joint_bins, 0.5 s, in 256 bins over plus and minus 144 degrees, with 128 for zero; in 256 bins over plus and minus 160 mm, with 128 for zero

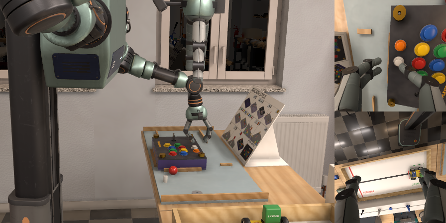R joints 28 98 125 -67 109 127, 329 -399 534, 0 0 -100, 0 100 0, 126, tips 0 -75 146, 12 74 147, -12 74 147. L joints -13 59 82 61 -65 2, 388 582 102, 14 2 -99, -98 -15 -14, 37, tips 0 28 145, 12 -27 147, -12 -27 146. Torso joints 906. Base. Camera 297 -1227 649, -2 97 -23, 100 3 2

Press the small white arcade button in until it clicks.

126 132 128 129 125 127 255 128 128 128 128 128 128 128 128 128 130 124 125 126 129 126 80 128 128 128 128 128 128 128 128 128 128 128 128 128
